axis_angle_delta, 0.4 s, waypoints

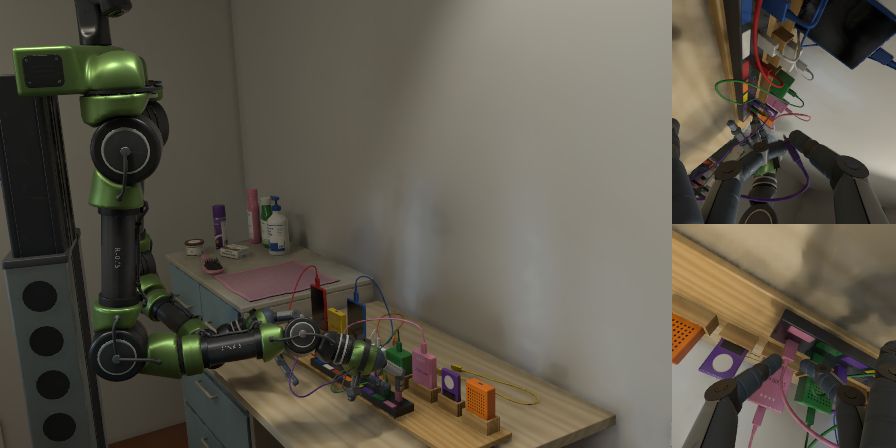R 555 -224 73, 63 23 -74, -67 64 -37, 56, tips 0 -10 145, 12 101 131, -12 25 151. L 418 -30 129, 88 -44 -16, 35 39 85, 50, tips 0 14 145, 12 -103 128, -12 -3 143. Base. Camera 147 -1555 748, 22 95 -23, 97 -23 -5

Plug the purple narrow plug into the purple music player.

right position: -4.3 -1.1 1.5; rotation: -0.96 -0.22 0.17 0.2; gripper: 5.0; thumb: 0.0 0.1 0.0; index: 0.0 0.3 -0.3; middle: 0.0 -1.5 -0.4
left position: 0.0 0.0 0.0; gripper: 3.6; thumb: 0.0 -0.4 -0.1; index: 0.0 0.0 0.0; middle: 0.0 0.6 -0.3
base: 0.0 0.0 0.0
